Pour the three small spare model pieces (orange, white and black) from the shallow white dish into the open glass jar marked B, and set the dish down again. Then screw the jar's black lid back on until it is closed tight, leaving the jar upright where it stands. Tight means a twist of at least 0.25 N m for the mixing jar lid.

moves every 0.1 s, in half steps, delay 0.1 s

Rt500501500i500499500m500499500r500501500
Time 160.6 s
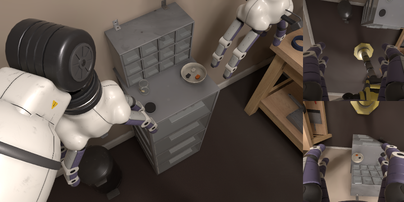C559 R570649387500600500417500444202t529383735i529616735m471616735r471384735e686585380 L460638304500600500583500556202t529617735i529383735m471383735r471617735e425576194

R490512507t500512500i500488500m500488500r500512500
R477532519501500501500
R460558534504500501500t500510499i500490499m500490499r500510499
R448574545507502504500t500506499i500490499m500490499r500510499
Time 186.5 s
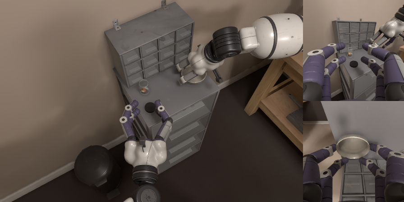C559 R533717425478589540412499452112t529430734i529567735m471534734r471467734e670647397 L480696361500505600600500500061t529544734i529457734m471457734r471543734e401650200

R500496500t500487500i500513500m500523500r500477500 L507518525503468500500i500499500e528528618
R501478499t500481500i500519500m500540500r500460500 L508516524503468500500e536532620
R501456496t500489500i500512500m500536500r500464500 L509518522501466501500
R501434487t501500500i500501500 L507514522500466500500
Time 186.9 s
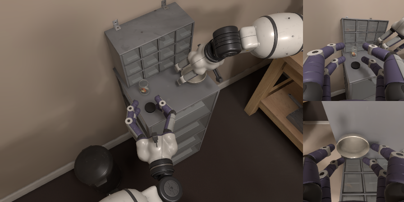C559 R533715424478589540412500452140t529415735i529581735m471557735r471444735e670647397 L480701367479502598598500521064t529545735i529455734m471455735r471545734e407657224

R502430480500496497500t500507500i500493500 L508514521499468499500
R502442480502478489500t500509500 L508516521497474500500
R501460482503462481500 L508514521496480499500e535552554
R502468483505454477500r500499500 L505512521494482497500e527586524
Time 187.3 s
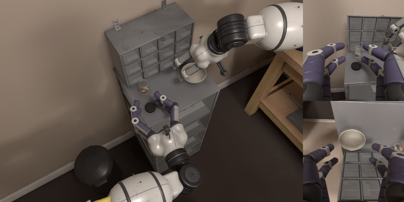C559 R534701421478589539416503446136t530418735i529579735m471578735r471423735e669640397 L481704371458503591591500542064t529545735i529455734m471455735r471545734e416665244

R501472484506456478500 L502512515493488496500e522610496
R500478489505458480500 L502512513493496496500e516614471
R501486490505456480500 L502512510494500495500e517614461
R502488491505456480500 L500512511494502495500e522614458
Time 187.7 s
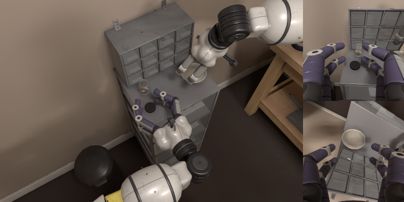C559 R534695417479591535441517421132t530421734i529579735m471578735r471422735e668634396 L482707375450511586586501550064t529545735i529455734m471455735r471545734e421685245

R504486490505450477500 L499516513493502496500e529618456
R501482487505436474500 L496520510494502497500e536610460
R499484486506424470500 L496528510497502497500e539600463
R499486486506422470500 L499526507501502499500e530570470
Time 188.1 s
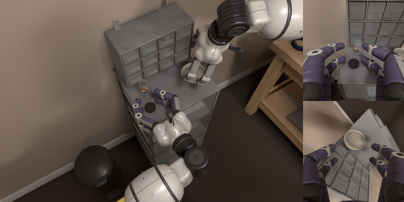C559 R535692415481593531483528405132t530421734i529579735m471578735r471422735e667630395 L482711377451521585586501550064t529545735i529455734m471455735r471545734e428709239

R499486486506420470500 L499524501e519544477
R502488486504418471500 L500514500e509524484
R502488489505418474500 L500508500501500501500
R501490490503418476500
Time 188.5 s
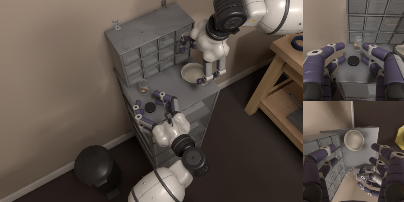C559 R535689411486596524548528417132t530421734i529579735m471578735r471422735e663626394 L482716378451521585587500550064t529545735i529455734m471455735r471545734e433719234

R501490487502420477500
R499490486500416479500 L499500499
R500492489501416482500
R501494490501416482500
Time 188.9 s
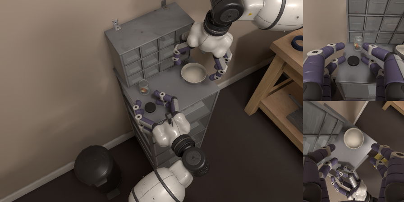C559 R535687408490598517592516464132t530421734i529578735m471578735r471422735e660625393 L482716378451521585587500550064t529545735i529455734m471455735r471545734e433720234

R501494490499414483500
R501494487498410485500
R500496489498412487500
R500498489498414487500
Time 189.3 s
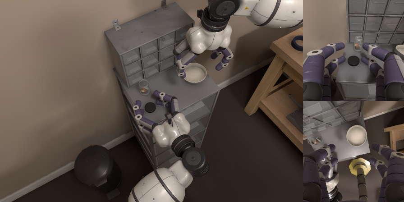C559 R536685405493599510595503532132t530421734i529578735m471578735r471422735e657625393 L481716378451521585587500550064t529545735i529455734m471455735r471545734e433720234

R501498490495412487500
R500500489494410489500
R501504490494418492500
R501508493495434493500
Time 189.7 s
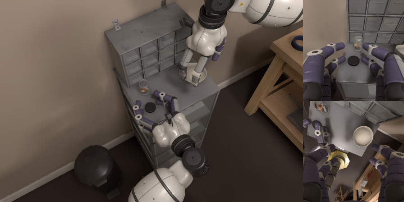C559 R536685403497600503553499585132t530421734i529578735m471578735r471422735e653627392 L482716378451521585587500550064t529545735i529455734m471455735r471545734e433720234

R500506494497454497500
R498502496499480499500
hold
R500500500
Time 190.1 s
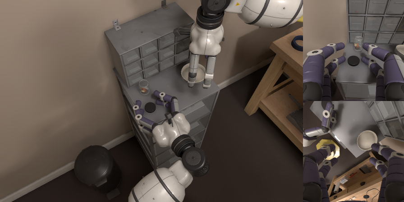C559 R536686401500600499518501598132t530421734i529578735m471578735r471422735e651629392 L482716378451521585587500550064t529545735i529455734m471455735r471545734e433720234

hold
hold
Lt500495500i500504500m500505500r500496500
Lt500488500i500512500m500512500r500488500
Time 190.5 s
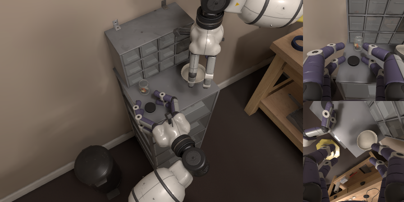C559 R536686401500600500519500598132t530421734i529578735m471578735r471422735e651629392 L482716378451521585587500550064t529545735i529455734m471455735r471545734e433720234

Lt500488500m500512500
Lt500499500i500501500m500502500r500499500
Lt500499499i500502499m500505498r500496498
Lt500496498i500507498m500510497r500491497
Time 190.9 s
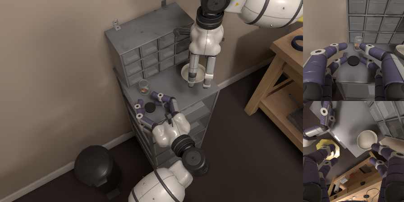C559 R536686401500600500519500598132t530421734i529578735m471578735r471422735e651629392 L482716378451521585587500550046t529535734i529464734m471464735r471538734e433720234

Lt500492497i500512496m500514495r500487496
Lt500494498i500509497m500513496
hold
Li500501500
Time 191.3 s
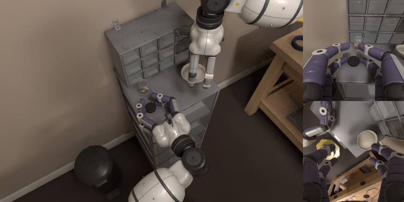C559 R536686401500600500519500598132t530421734i529578735m471578735r471422735e651629392 L482716378451521585587500550027t529527732i529475731m471466734r471536734e433720234

hold
Lr500488497
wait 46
L500498500
L500482500
L500462500e505502507
L500440503e527532506
L500426508e556564507
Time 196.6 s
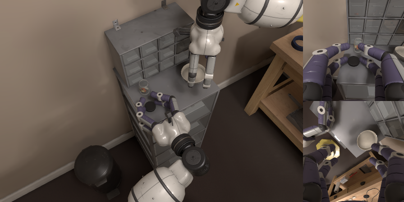C559 R536686401500600500519500598132t530421734i529578735m471578735r471422735e651629392 L481712378451521585587500550026t529527732i529475731m471466734r471536734e433720235

L496424529e581582518
L490428553503500503500e601584532
L483452574504500501500e595566538
L480476584504500501500e578544539
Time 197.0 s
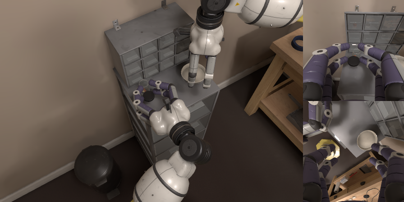C559 R536686401500600500519500598132t530421734i529578735m471578735r471422735e651628392 L481696385453523585587500548026t529527732i529475731m471466734r471536734e448734239

L478494575e552526526
L483504557e530516514
L490506532e514510502
L496504510e504508493
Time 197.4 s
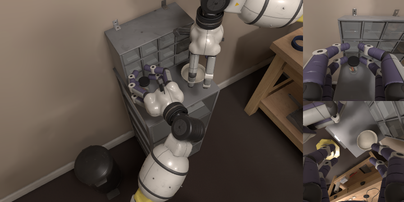C559 R536686401500600500519500598132t530421734i529578735m471578735r471422735e651628392 L476693400453523585587500548026t529527732i529475731m471466734r471536734e461739248

hold
hold
hold
L501500501
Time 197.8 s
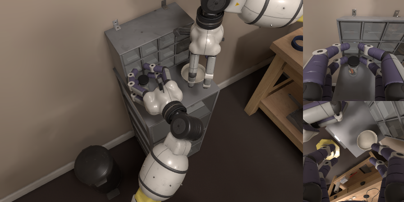C559 R536686401500600500519500598132t530421734i529578735m471578735r471422735e651628392 L475693402453522585587500548026t529527732i529475731m471466734r471536734e461740247

hold
hold
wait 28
L496508502
L494516503
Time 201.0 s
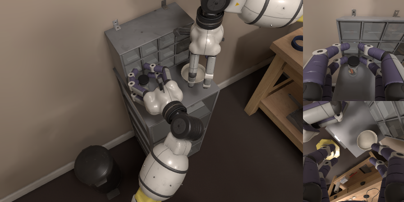C559 R536686401500600500519500598132t530421734i529578735m471578735r471422735e651628392 L476693402453521586588500548026t529527732i529475731m471466734r471536734e462740247

L496522502
L500522500
L500520500
L500516500
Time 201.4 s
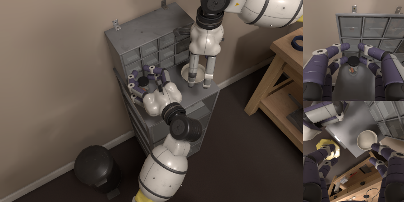C559 R536686401500600500519500598132t530421734i529578735m471578735r471422735e651628392 L475698402453521585588500548026t529527732i529475731m471466734r471536734e462741245

L500510500
hold
hold
hold
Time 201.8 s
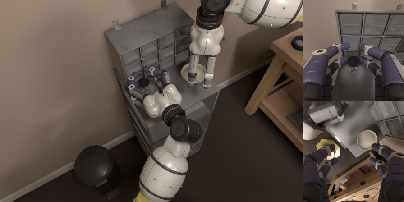C559 R536686401500600500519500598132t530421734i529578735m471578735r471422735e651628392 L475700402453521586587500548026t529527732i529475731m471466734r471536734e462742244

hold
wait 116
Lm500511497
Lt500504501i500496501m500506498r500493498
Lt500511502i500488503m500497500r500501500
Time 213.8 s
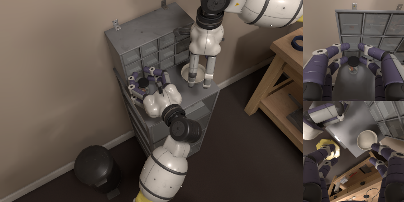C559 R536686401500600500519500598132t530421734i529578735m471578735r471422735e651628392 L475700402453521586587500548028t529528732i529474731m471466734r471536734e462742244

Lt500515503i500483504m500491501r500507501
Lt500512502i500486503m500491501r500508501
Li500492501
Lr500502500
